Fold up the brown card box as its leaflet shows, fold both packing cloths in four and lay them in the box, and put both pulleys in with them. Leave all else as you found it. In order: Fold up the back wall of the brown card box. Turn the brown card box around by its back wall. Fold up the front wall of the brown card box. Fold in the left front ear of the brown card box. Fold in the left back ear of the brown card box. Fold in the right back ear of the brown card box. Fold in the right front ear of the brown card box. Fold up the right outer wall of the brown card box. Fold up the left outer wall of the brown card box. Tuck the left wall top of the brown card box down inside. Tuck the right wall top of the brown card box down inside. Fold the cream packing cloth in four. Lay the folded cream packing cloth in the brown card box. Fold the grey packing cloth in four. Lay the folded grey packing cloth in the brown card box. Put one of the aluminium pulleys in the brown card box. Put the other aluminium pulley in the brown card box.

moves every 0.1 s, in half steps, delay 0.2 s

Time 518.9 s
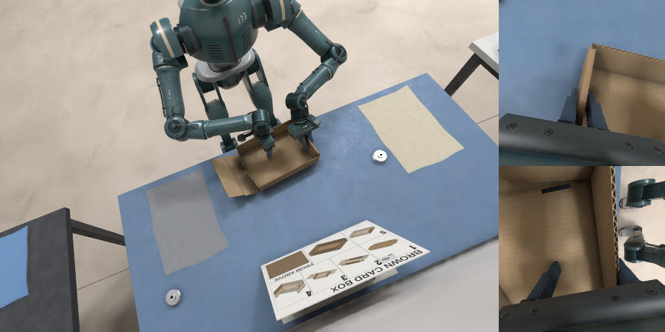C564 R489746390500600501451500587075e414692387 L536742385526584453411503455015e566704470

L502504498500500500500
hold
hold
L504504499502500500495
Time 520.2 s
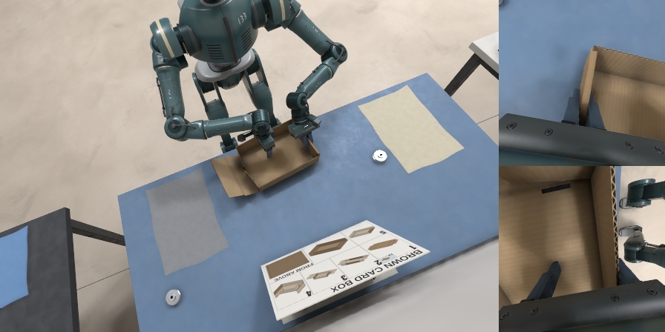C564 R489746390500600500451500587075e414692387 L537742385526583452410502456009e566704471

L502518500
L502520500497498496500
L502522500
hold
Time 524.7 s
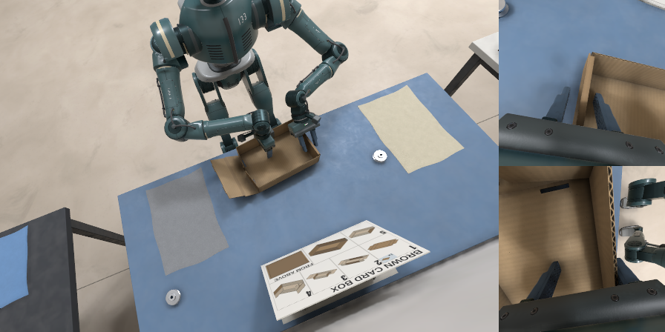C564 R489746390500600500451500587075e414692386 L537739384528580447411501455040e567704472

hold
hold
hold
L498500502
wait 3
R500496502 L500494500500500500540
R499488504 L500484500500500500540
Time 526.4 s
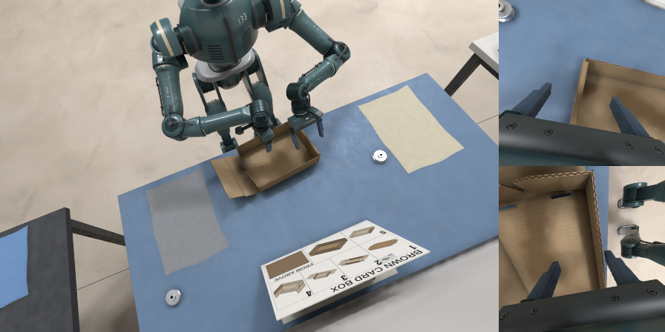C564 R489730391500600500451500587075e414685384 L534728386522588459410501455100e567699466

R481468478499486490500 L481486507518486516500
R474480471496482486500 L482492502512474513500
R469486468496478484500 L484498500510468511500
R469486468496478484500 L482498498508468511500e489488477
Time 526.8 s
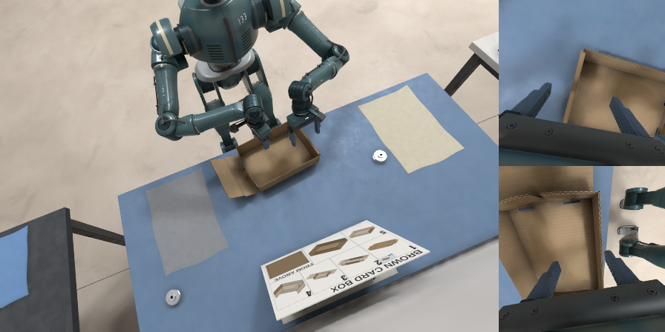C564 R484722386509600499442506581075e407682383 L530725387514596475417498444100e564697460

R471486468494478485500 L482498498506470511500e497476480
R469486468494478485500 L484498500508470511500e500474482
R469486468496480484500 L484498500508470511500e496480482
R469484468496480484500 L482496498508468511500e496478482
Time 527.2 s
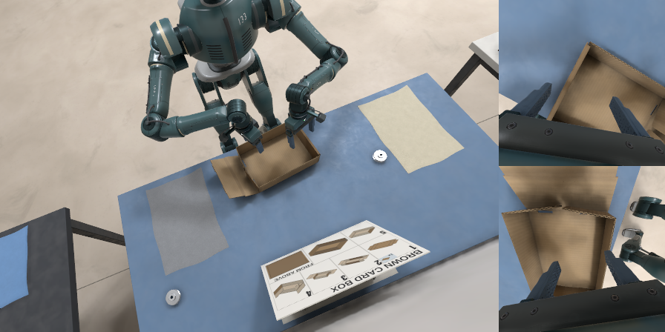C564 R479719380519598497432515572075e395681383 L527724387512598482430495429100e562694455

R472486470496480484500 L482496498508468511500e498478484
R470486470496478484500 L482498498508470511500e498476484
R468490470496478484500 L482498498508470511500e498480488
R468494472494478485500 L482496498505470509500e498478488
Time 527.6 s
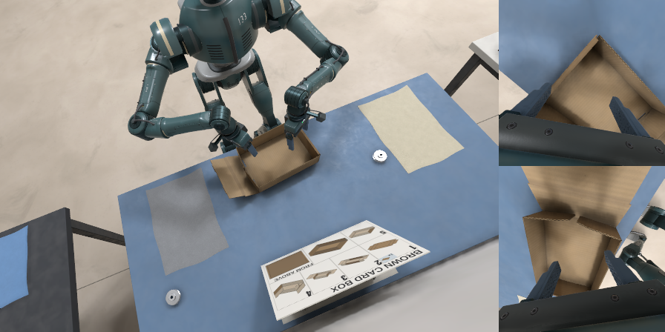C564 R472716373530595498424525560075e383681385 L523724387507599489449495414100e561689452

R466496472494480485500 L481500496505468507500e496480486
R466494472496480484500 L481506493503468504500e492482485
R466496470496480484500 L478508489503466504500e486492484
R468496472496478484500 L478508489503466504500
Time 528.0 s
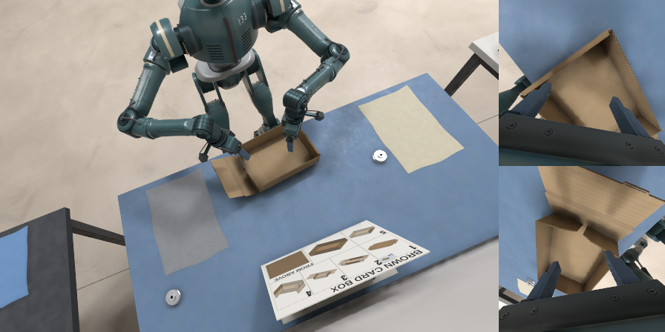C564 R464715366543590501419538545075e373681389 L519724386504600494473495404100e560685449

R468496472496478484500 L479506491503466504500
R466494472494478485500 L479506491502466502500
R464494473494480485500 L479508491502468502500
R466494472496478484500 L479508491502468502500
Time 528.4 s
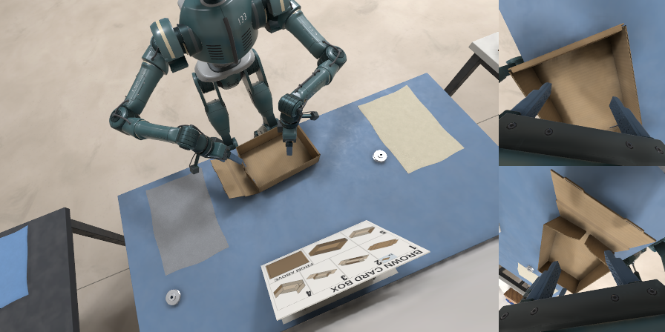C564 R458714361551586504418547533075e365681393 L515725384503600496495496400100e556685445

R466496474496478484500 L479506491503466504500
R466496474494478485500 L479506491503466504500
R468504476494480485500 L479506491502468502500
R471512478496480484500 L479508491502468502500
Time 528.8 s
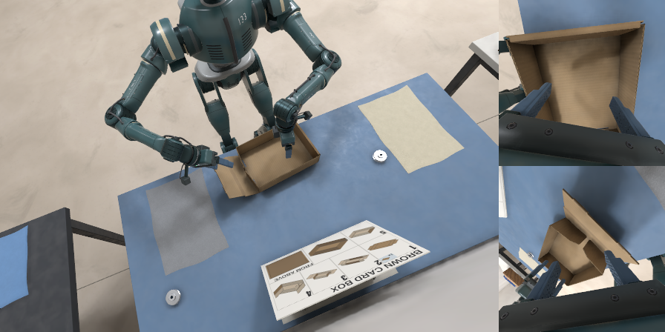C564 R451713356559580510420557518075e360682396 L510727382502600499519498402100e551687442

R471518480496478486500 L479508491502466502500
R473518479496478484500 L479512491500470502500
R473518481496478484500 L485532492500482502500
R473518481494478485500 L487552494
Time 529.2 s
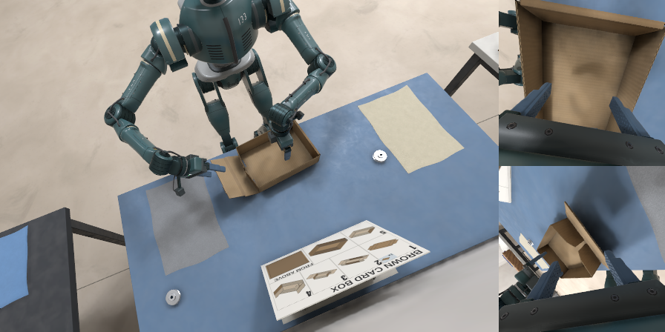C564 R445716351566573518425566504075e360684398 L506729380501600500542500409100e547689440

R471518482494478485500 L491560495
R471518482496480484500 L492554497500500500500
R473520481496480484500 L495546497
R476526483494480487500 L496538499
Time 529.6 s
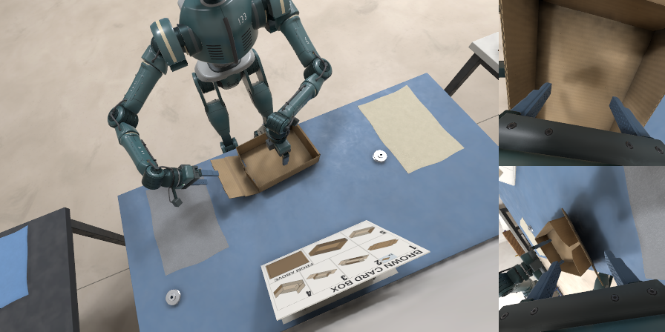C564 R439719347571566526434575491075e361687397 L504740379500600501544500410100e544694441

R485536492494482489500 L500528498
R494544499497484490500 L500522500
R500544502497488492500 L500518500
R500536502497490492500 L500516500
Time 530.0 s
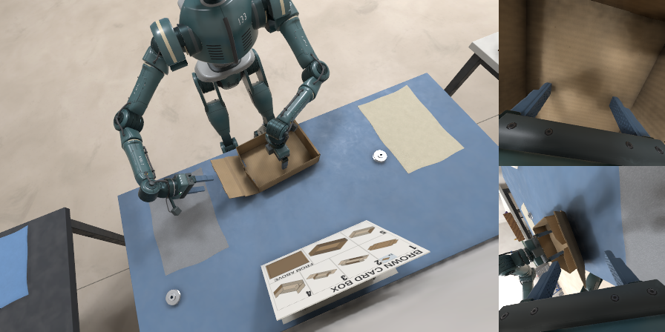C564 R436727345573560534444580479075e366690396 L503747379500600501544500410099e543696441

R498528502499492494500 L500518500
R500522500 L500522500
R500512498500498500500
R500506498
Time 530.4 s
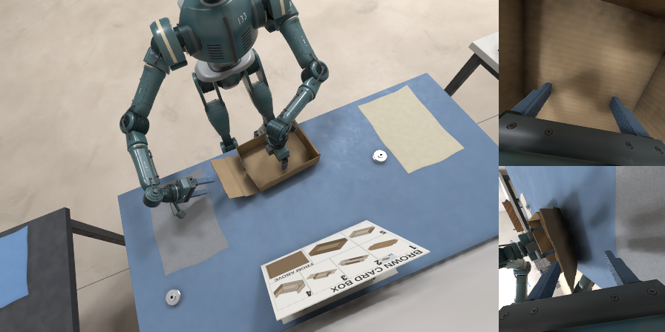C564 R435732346573557537448582476075e369693395 L503747379501600500544500410099e542696442

hold
R502502498500500500500
R502502498500500500495
R510504499
R516506502
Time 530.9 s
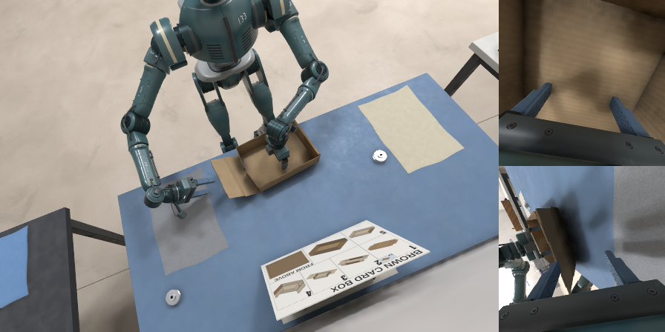C564 R435733346573557537448582475075e370693395 L503747379501600500544500410099e542696441

R521508503500500500495
R523508503498500498500
R523508503498502498495
R521508503
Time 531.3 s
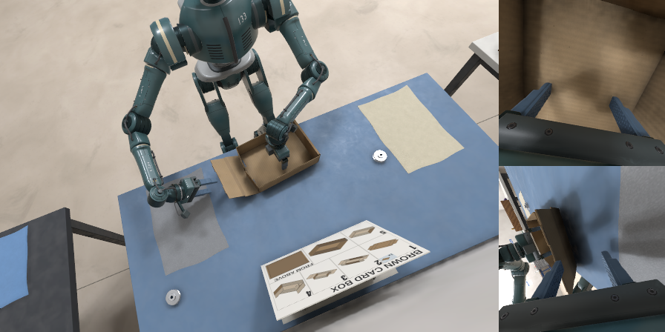C564 R439734347573557536449582475065e371694395 L503747379501600500544500410099e542697441

R519510504500500500495
R521510507
R519510507500500500495
R519508507
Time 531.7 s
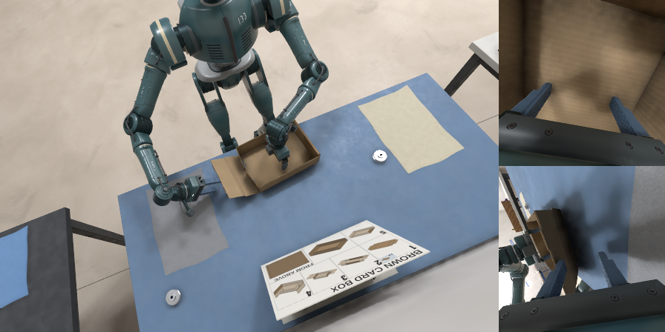C564 R444735348574557536449582474055e371695395 L503747379501600500544500410099e542697441

R521498507500500500495
R523486507
R523480509
R523480509
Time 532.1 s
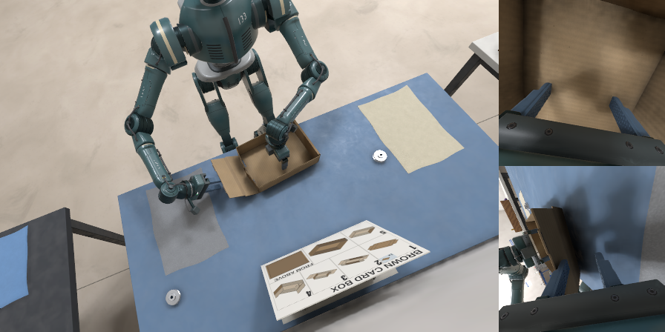C564 R448735350574557536449582474045e371696396 L503747379501600500544500410099e542696441

R525482509
R528482510
R528486510
R528490512
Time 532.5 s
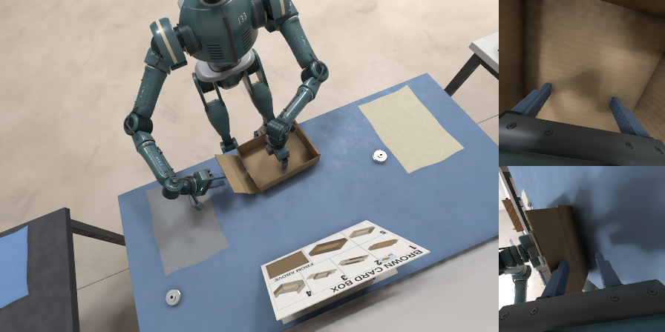C564 R453730353574557536449582474045e371695395 L503747379501600500544500410099e542696441

R530492512
R532494512
R532498512
R532502514
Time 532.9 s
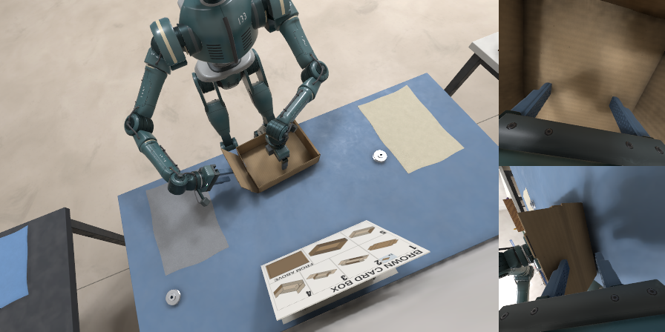C564 R460728356574557536449582474045e372695395 L503747379501600500544500410099e542696441

R530502514500500502500
R530500512501500504500
R532496512499500504500
R530494512499500504500
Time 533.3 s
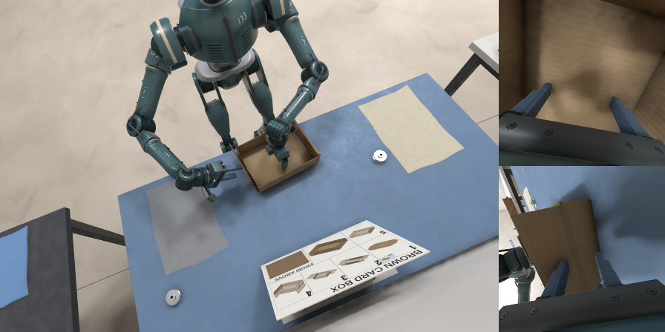C564 R465728359573558536448581474045e375696394 L503747379501600500544500410099e542696441

R530492512499500504500
R530492510497500506500
R528502510493500511500
R525512509492500517500
